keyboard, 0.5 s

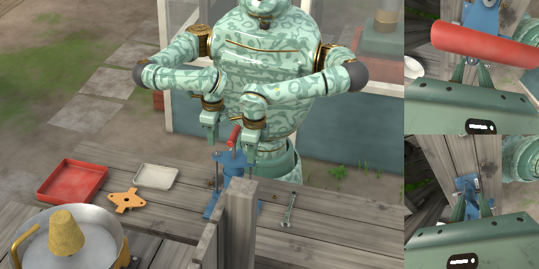R 17 1047 1371, 1 100 2, 33 -2 94, 29. L 134 1063 1301, 1 100 1, 31 -1 95, 29. Base. Camera 1316, -1 60 80, 100 2 0

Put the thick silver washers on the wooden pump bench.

R> d6 f23 s25 L> f7
